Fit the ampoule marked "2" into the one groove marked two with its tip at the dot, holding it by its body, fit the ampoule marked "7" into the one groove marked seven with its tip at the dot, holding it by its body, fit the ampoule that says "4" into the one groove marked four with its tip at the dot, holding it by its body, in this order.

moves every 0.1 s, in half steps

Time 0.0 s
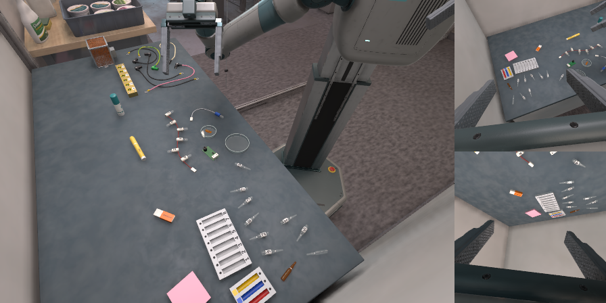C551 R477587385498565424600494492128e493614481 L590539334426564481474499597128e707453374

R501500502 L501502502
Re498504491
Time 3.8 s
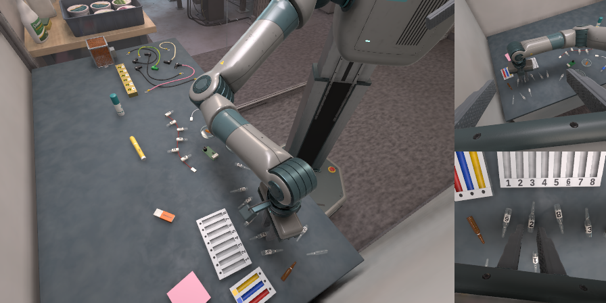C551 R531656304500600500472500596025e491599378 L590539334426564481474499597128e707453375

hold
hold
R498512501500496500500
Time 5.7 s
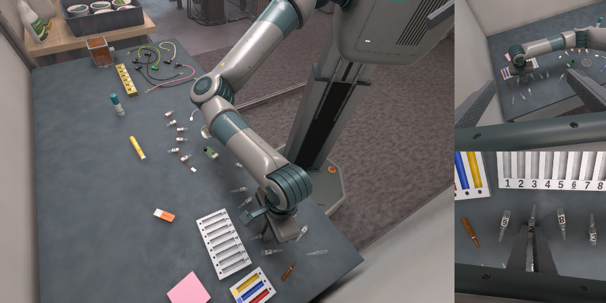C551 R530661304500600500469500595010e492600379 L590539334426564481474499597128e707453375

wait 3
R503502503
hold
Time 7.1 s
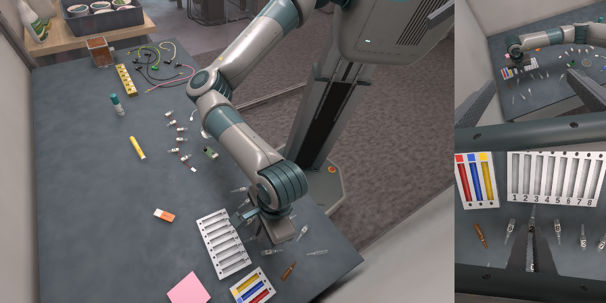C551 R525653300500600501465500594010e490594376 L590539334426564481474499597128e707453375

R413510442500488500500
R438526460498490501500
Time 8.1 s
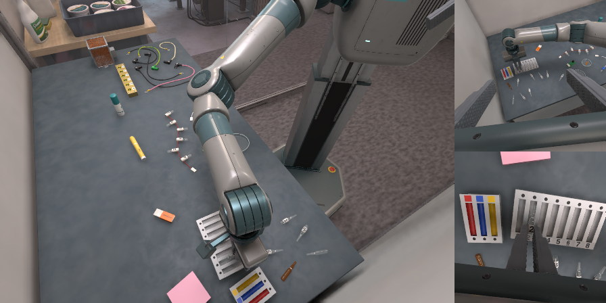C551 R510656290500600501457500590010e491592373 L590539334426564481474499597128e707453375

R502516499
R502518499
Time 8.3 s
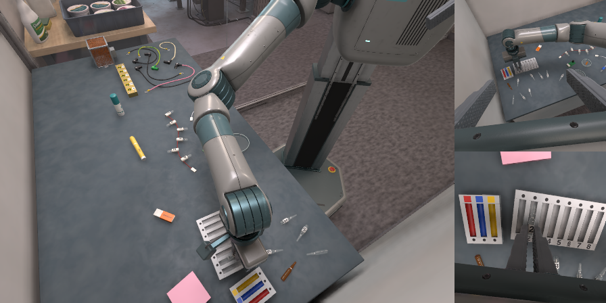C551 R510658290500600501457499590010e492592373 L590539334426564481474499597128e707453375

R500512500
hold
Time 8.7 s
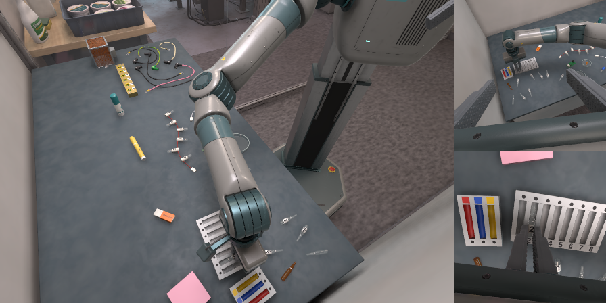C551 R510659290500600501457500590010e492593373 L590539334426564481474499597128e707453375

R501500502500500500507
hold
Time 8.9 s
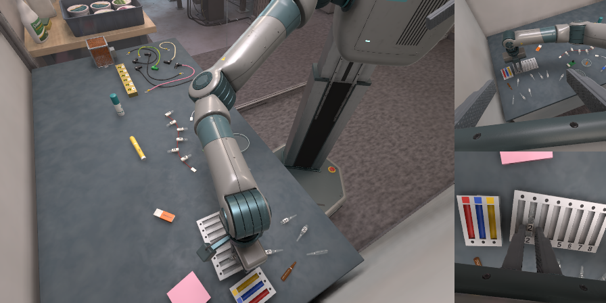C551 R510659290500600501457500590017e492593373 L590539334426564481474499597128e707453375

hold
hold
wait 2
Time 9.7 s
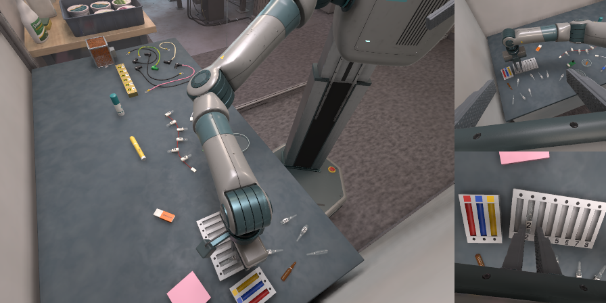C551 R510656291500600501458500591022e491592373 L590539334426564481474499597128e707453375

R513468572500512500500
R518472602500514500500
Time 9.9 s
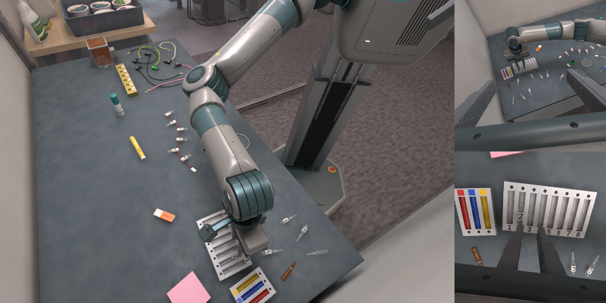C551 R511653298500600500462500592025e488592377 L590539334426564481474499597128e707453375

R522482623500516500500
R524490631500518500500
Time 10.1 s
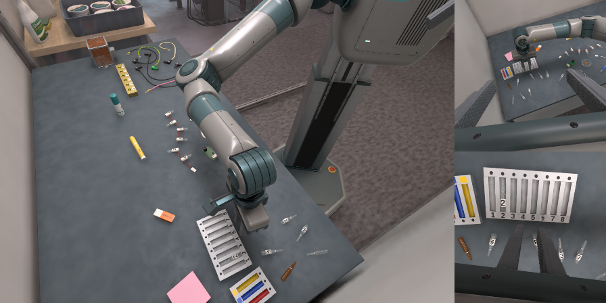C551 R513651308500600500466500594025e482592385 L590539334426564481474499597128e707453375

R522498633502518499500e452508595
R524506631502518499500
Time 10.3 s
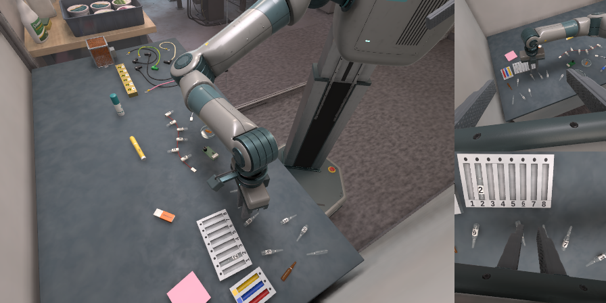C551 R515651320500600499472501596025e477593393 L590539334426564481474499597128e707453375

R523514624502518499500
R520520611502516499500
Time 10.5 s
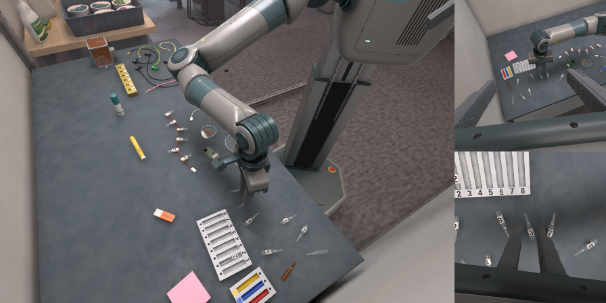C551 R516652331499600499477501597025e474593402 L590539334426564481474499597128e707453375

R515524581502512499500
R510526552503508497500
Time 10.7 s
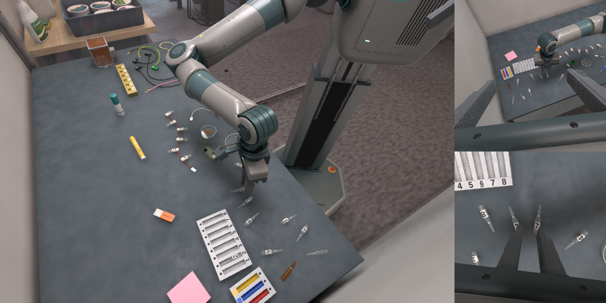C551 R517654337500600499480501598025e471592408 L590539335426564481474499597128e707453375

R506520526
R503510510502502499500 L503502500
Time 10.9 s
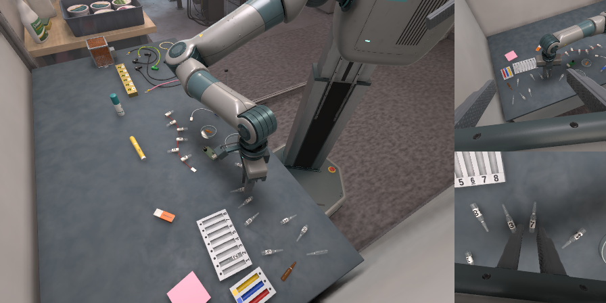C551 R518656339500600500481500598025e471593410 L590539334426564481474499597128e707453375

hold
hold
hold
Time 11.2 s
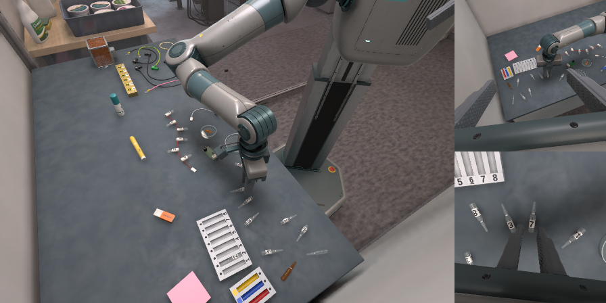C551 R518656339500600500482500598025e471593410 L590539334426564481474499597128e707453375

R501512504500496500500
R499524506500492500500
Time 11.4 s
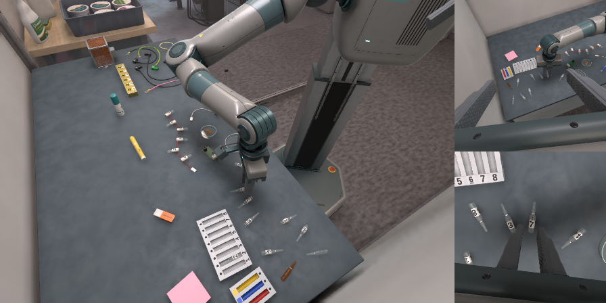C551 R518657340500600500481500598025e471593410 L590539334426564481474499597128e707453375

R499528506
R500522503500496500497
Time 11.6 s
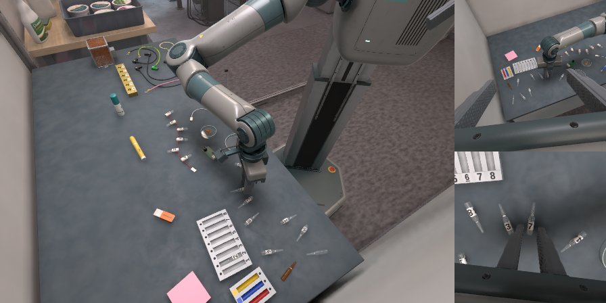C551 R518659340500600500478500598024e471594411 L590539334426564481474499597128e707453375

R501514502
R501510502500500500497
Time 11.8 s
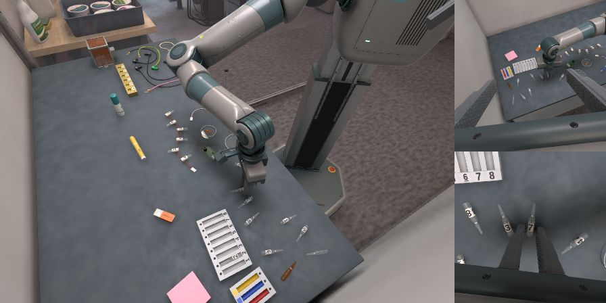C551 R518660340501600500478500598019e471594411 L590539334426564481474499597128e707453375

hold
hold
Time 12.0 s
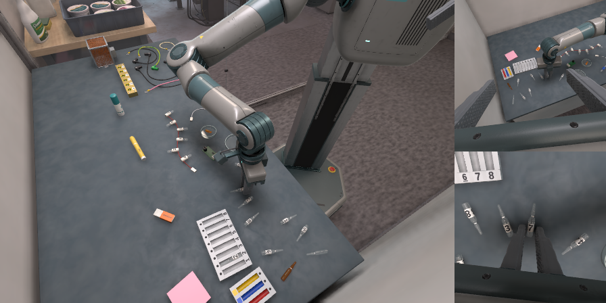C551 R518661340501600500478500598019e471594411 L590539334426564481474499597128e707453375

hold
R501502502498500501497
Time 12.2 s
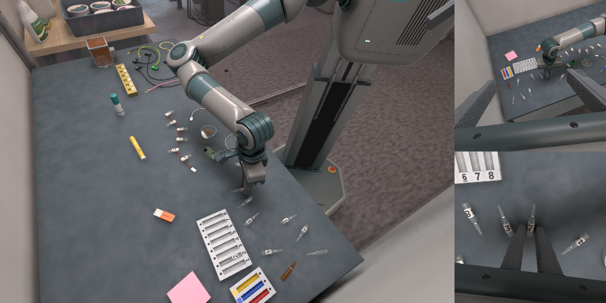C551 R518661340501600500478500598019e471594411 L590539334426564481474499597128e707453375

hold
R503500503500500500497
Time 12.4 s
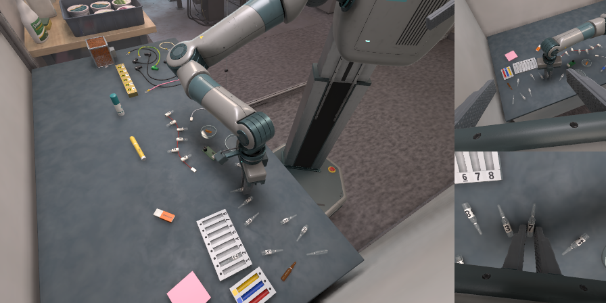C551 R518661340500600500478500598016e471594411 L590539334426564481474499597128e707453375

hold
R501500502500500500497
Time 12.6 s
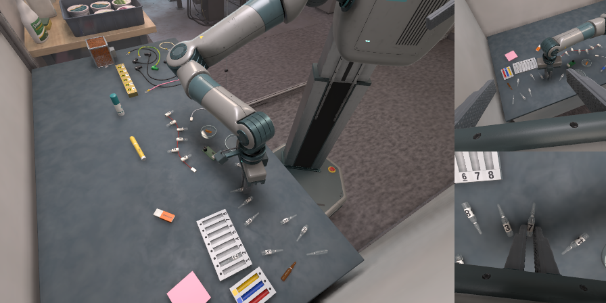C551 R518661340500600500478500598010e471594411 L590539334426564481474499597128e707453375

hold
R501502502500500500497
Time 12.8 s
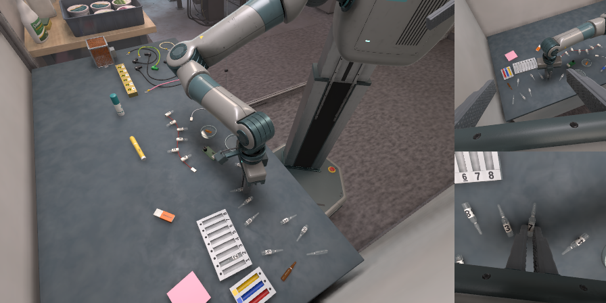C551 R518661340500600500478500598010e471594411 L590539334426564481474499597128e707453375

hold
hold
R501500502
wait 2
R501490502
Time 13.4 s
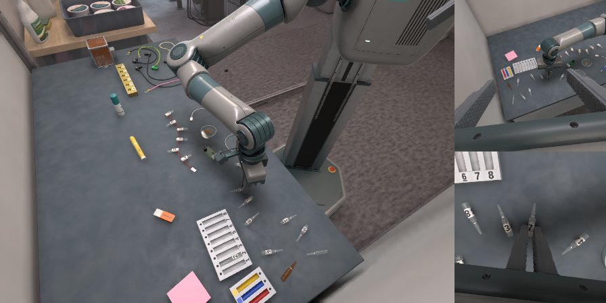C551 R518661340501600500478500598010e471594411 L590539334426564481474499597128e707453375

R500478500
R496464493500496500500
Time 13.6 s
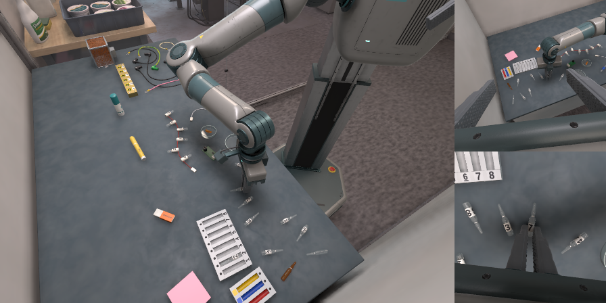C551 R518659340501600500478500598010e471594411 L590539334426564481474499597128e707453375

R488458479500492500500
R470458452500488500500
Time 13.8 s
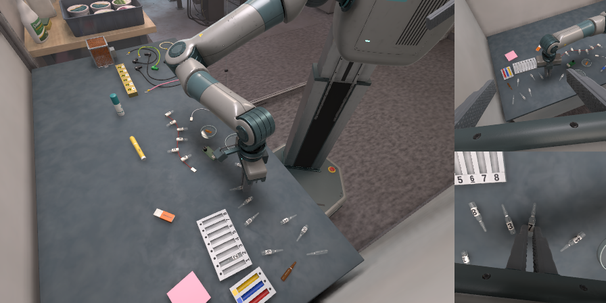C551 R517656339501600500476500597010e471592410 L590539334426564481474499597128e707453375

R453464428500484500500
R440476409500482500500
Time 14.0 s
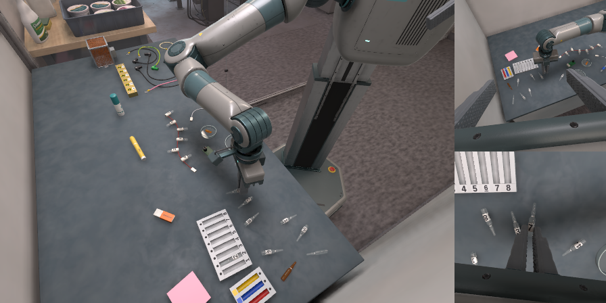C551 R513652333501600500472500596010e471591406 L590539334426564481474499597128e707453375

R438490404500480500500
R442508408498482501500
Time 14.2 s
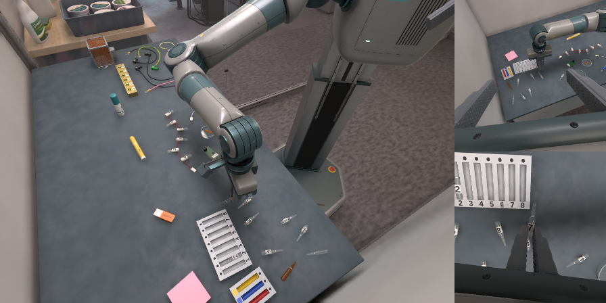C551 R507651324501600501466500594010e473590401 L590539334426564481474499597128e707453375

R449522420498482501500
R464530444498486501500
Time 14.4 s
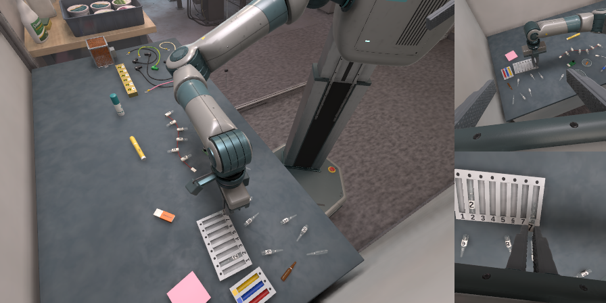C551 R502652316501600501461500592010e475590396 L590539334426564481474499597128e707453375

R479530468
R490520488498496501500
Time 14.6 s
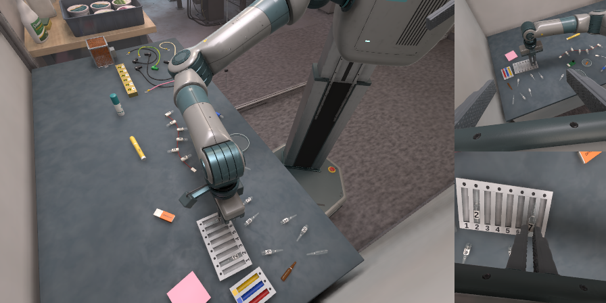C551 R500655313501600501458499591010e476590394 L590539334426564481474499597128e707453375

R497510497
hold
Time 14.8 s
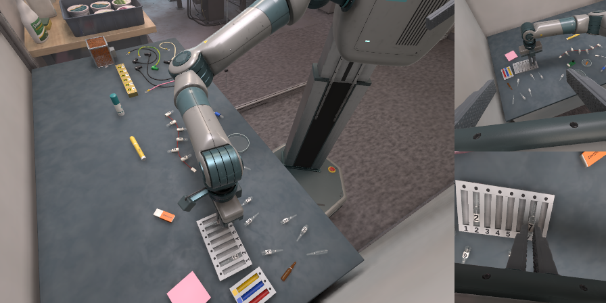C551 R499656312501600501457500591010e477591393 L590539334426564481474499597128e707453375

hold
R501500502498500501500
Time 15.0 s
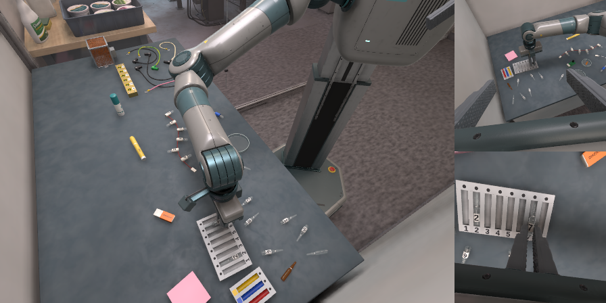C551 R500656312501600501457500590010e477591394 L590539334426564481474499597128e707453375

hold
hold
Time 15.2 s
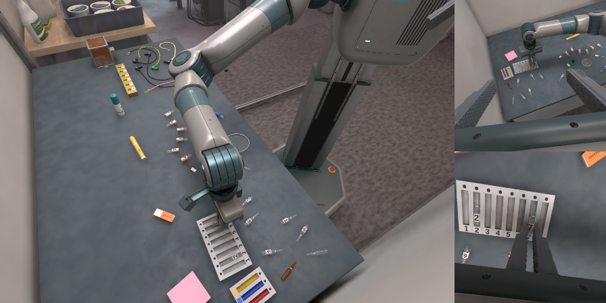C551 R499656312501600500457500590010e476591394 L590539334426564481474499597128e707453375

R501510502
R503518500
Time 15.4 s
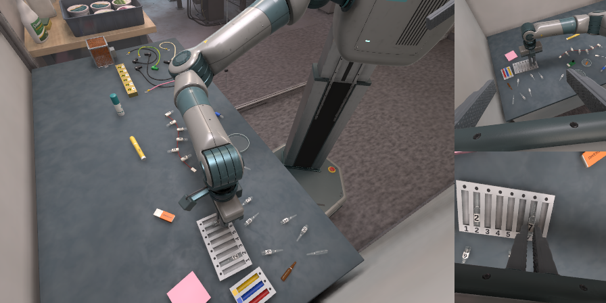C551 R499656312501600500457500590010e476591394 L590539334426564481474499597128e707453375

R503520500
hold
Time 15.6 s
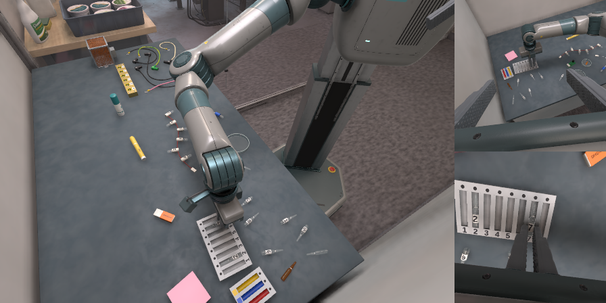C551 R500658312501600500457500590010e477592394 L590539334426564481474499597128e707453375

R501506502
hold
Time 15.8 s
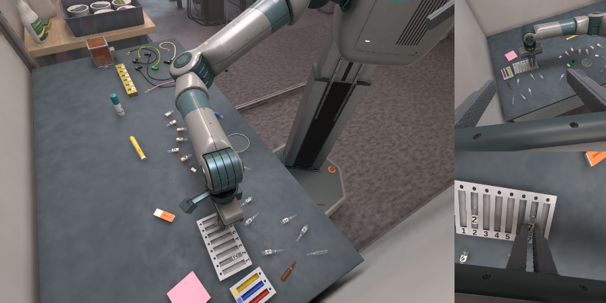C551 R500659312501600500457500590010e477592394 L590539334426564481474499597128e707453375

hold
hold
R501500502500500500507
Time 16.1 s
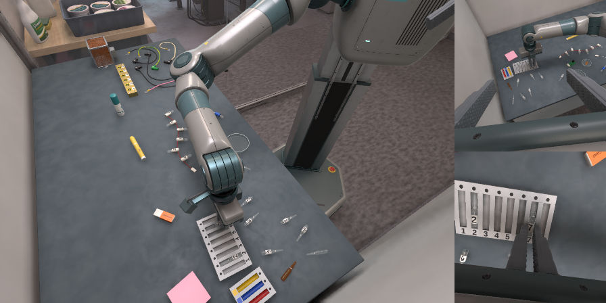C551 R500659312501600500457500590010e477592394 L590539334426564481474499597128e707453375

hold
hold
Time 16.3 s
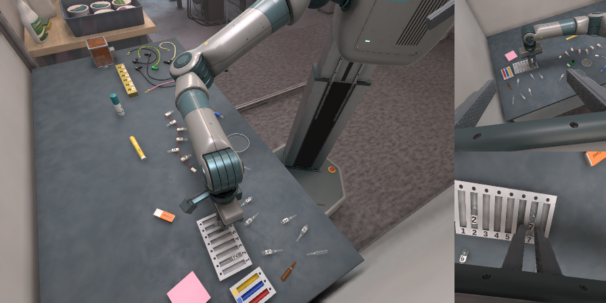C551 R500659312501600500457500590017e477592394 L590539334426564481474499597128e707453375

hold
hold
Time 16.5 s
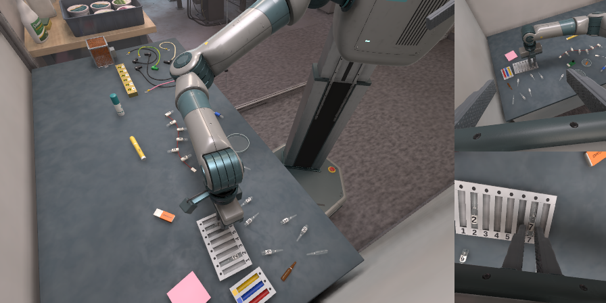C551 R500659312501600500457500590017e477592394 L590539334426564481474499597128e707453375

hold
R501492502
R501482504500502500500
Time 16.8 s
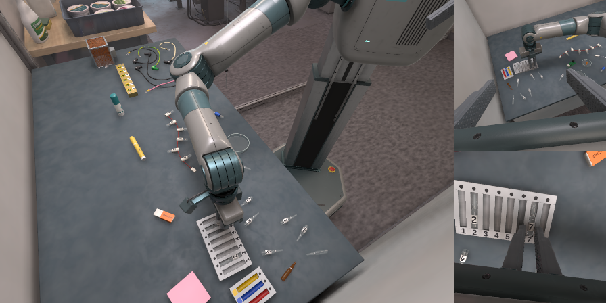C551 R500659312501600500457500590017e477592394 L590539334426564481474499597128e707453375

R504472515500508500500
R508468532500518500508
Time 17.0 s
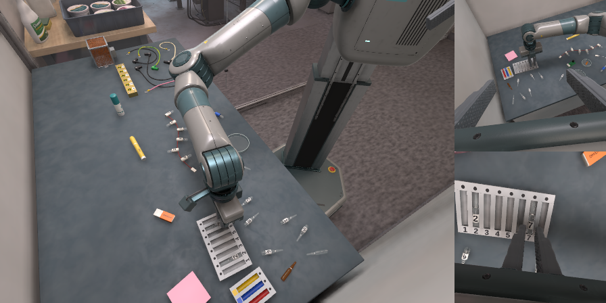C551 R500656312501600500459500591017e476591394 L590539334426564481474499597128e707453375

R516470562500532500500
R521474587500542500500e470494564
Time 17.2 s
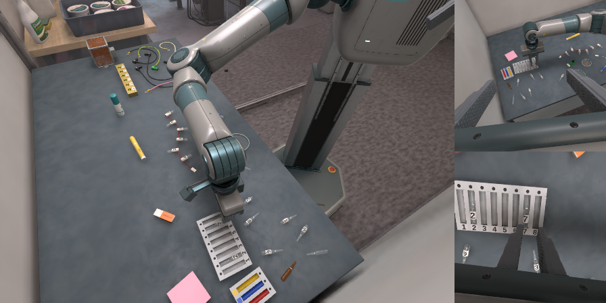C551 R501654317501600500466500594025e474590397 L590539334426564481474499597128e707453375

R525482604500548500500
R527488610500550500500
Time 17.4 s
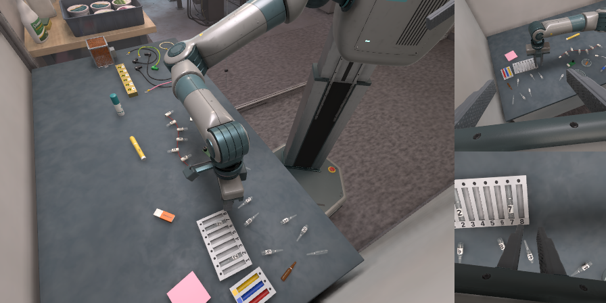C551 R502652323501600500477500597025e471589404 L590539334426564481474499597128e707453375

R527494613502550499500
R527498613502550499500
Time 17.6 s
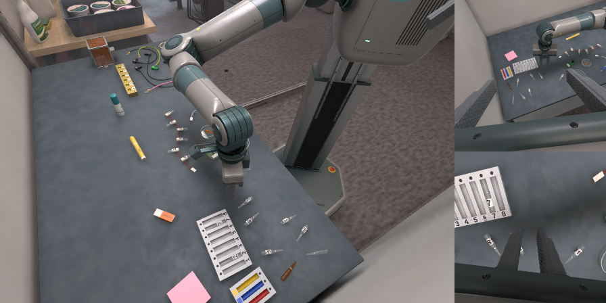C551 R505651335500600499496501600025e468588412 L590539334426564481474499597128e707453375

R527504613502550499500
R528508612503550500500
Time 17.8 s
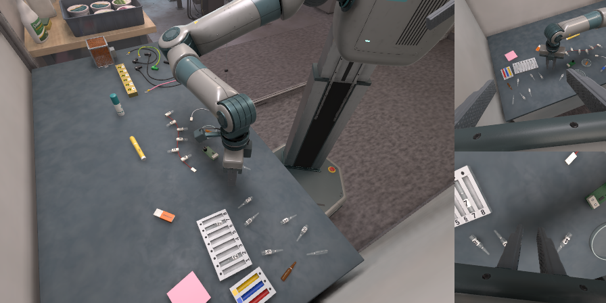C551 R507651345500600499511501599025e465585419 L590539334426564481474499597128e707453375

R526516606503548500500
R523520593502542499500
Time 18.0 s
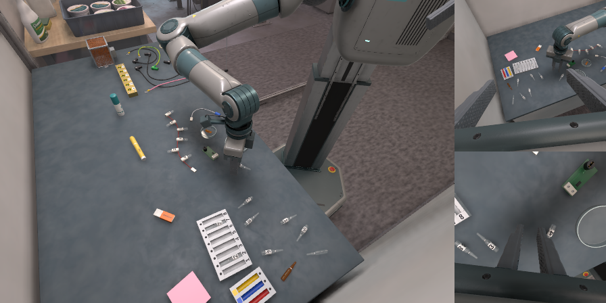C551 R509652354500600500526500597025e463583426 L590539334426564481474499597128e707453375

R517524567502532499500
R512522542502522499500
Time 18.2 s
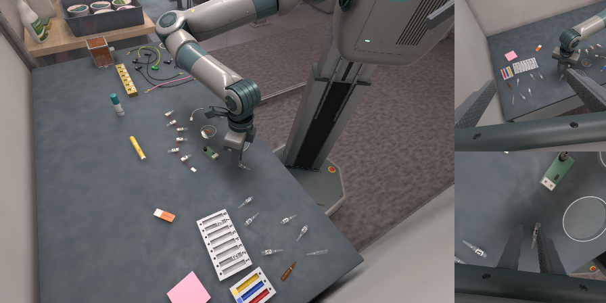C551 R511654361500600500537500593025e462580431 L590539334426564481474499597128e707453374

R507516520
R502508509500506500500
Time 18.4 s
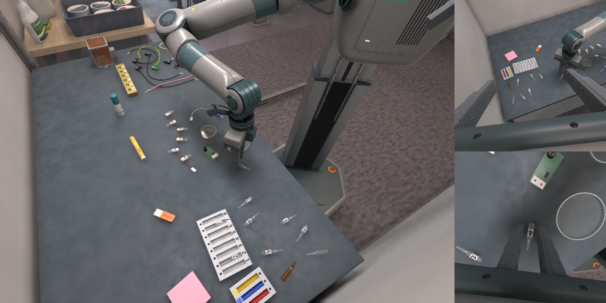C551 R511655364500600500541500591025e462580432 L590539334426564481474499597128e707453374

hold
hold
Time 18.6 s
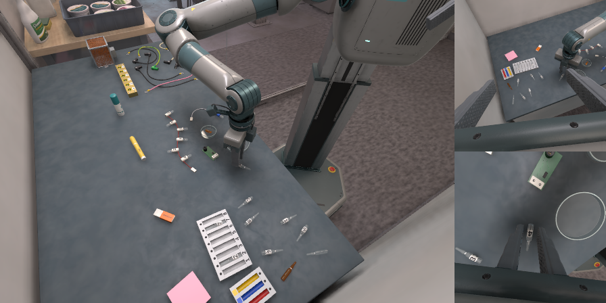C551 R511656364500600500542500591025e462580432 L590539334426564481474499597128e707453375

hold
R503512503
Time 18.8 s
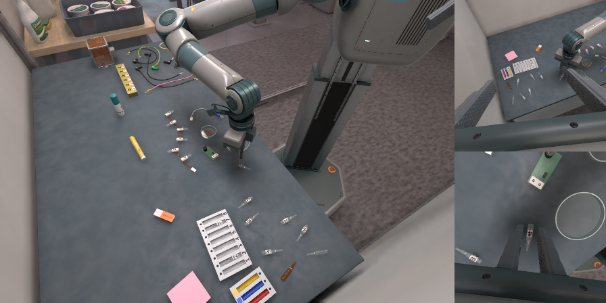C551 R511656364500600500542500591025e462580432 L590539334426564481474499597128e707453375

R503524503
R503528503
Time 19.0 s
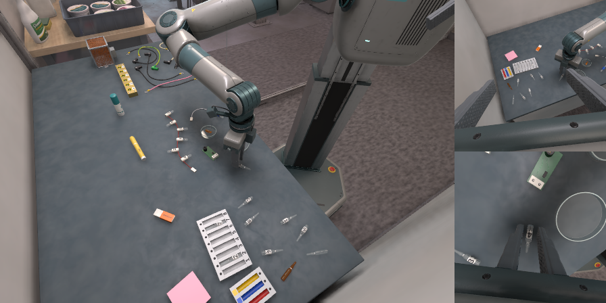C551 R511658364500600500542500591025e462581432 L590539334426564481474499597128e707453375

R501522502500500500497
R500514500
